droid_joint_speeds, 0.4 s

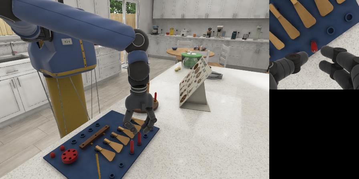R joints 105 22 -120 75 -68 21 83, 935 -154 107, 0 5 -100, 50 87 4, 21, tips 0 -22 176, 15 21 178, -15 20 178. Torso joints 777. Base. Camera 1274 -556 530, -62 67 -42, 73 68 0

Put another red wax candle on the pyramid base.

[-0.08, 0.00, 0.00, -0.02, 0.04, -0.06, -0.01, 0.89, 0.000, 0.006, -0.003, 0.000, -0.005, -0.002, 0.000, -0.003, 0.000, 0.000, 0.000, 0.000, 0.000]
